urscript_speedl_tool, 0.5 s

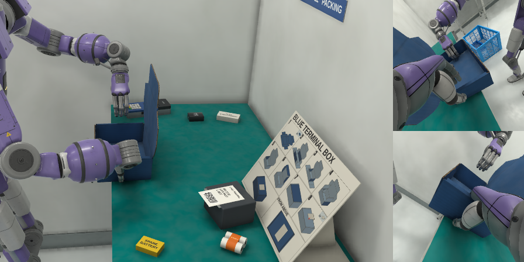R -198 808 1253, -4 98 22, -19 -22 96, 8, tips 15 37 124, 20 59 126, 3 59 125, -12 62 122. L -250 698 1530, 1 100 -1, -21 1 98, 34, tips 15 -22 124, 21 -71 125, 4 -71 126, -13 -72 122. Base. Camera 1646, 3 45 89, 100 -6 0

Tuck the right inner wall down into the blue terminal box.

speedl(in_tool([0.000, 0.000, 0.000, 0.00, 0.00, 0.00]), a=5) # right
rq_move(223) # right
set_thumb([0.000, -0.002, 0.002]) # right
set_index([0.000, 0.000, 0.000]) # right
set_middle([0.000, 0.000, 0.000]) # right
set_ring([0.000, 0.000, 0.000]) # right
speedl(in_tool([0.064, -0.056, -0.019, 0.06, -0.02, -0.44]), a=5) # left
rq_move(33) # left
set_thumb([0.000, 0.052, 0.001]) # left
set_index([0.000, -0.052, 0.001]) # left
set_middle([0.000, -0.053, -0.001]) # left
set_ring([0.000, -0.052, 0.000]) # left
set_base([0.000, 0.000, 0.000])
